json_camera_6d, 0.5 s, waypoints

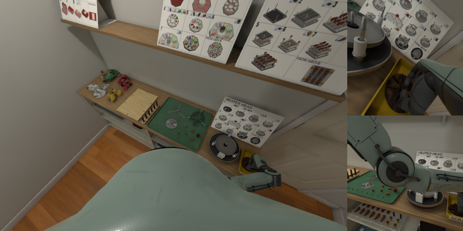R 577 367 878, 0 56 83, 51 -72 48, 6, tips 22 37 129, 24 70 131, 8 54 76, -13 52 68. Base. Camera 1807, 0 -56 -83
{"arm": {"position": [0.577, 0.367, 0.878], "rotation": [-0.862, -0.421, 0.283, 0.507, -0.716, 0.481], "gripper": 0.006, "thumb": [0.022, 0.037, 0.129], "index": [0.024, 0.070, 0.131], "middle": [0.008, 0.054, 0.076], "ring": [-0.013, 0.052, 0.068]}, "base": [0.000, 0.000, 0.000]}

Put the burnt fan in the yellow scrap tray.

{"arm": {"position": [0.576, 0.367, 0.877], "rotation": [-0.861, -0.421, 0.285, 0.508, -0.715, 0.480], "gripper": 0.010, "thumb": [0.022, 0.033, 0.129], "index": [0.023, 0.075, 0.131], "middle": [0.008, 0.053, 0.080], "ring": [-0.013, 0.051, 0.071]}, "base": [0.000, 0.000, 0.000]}
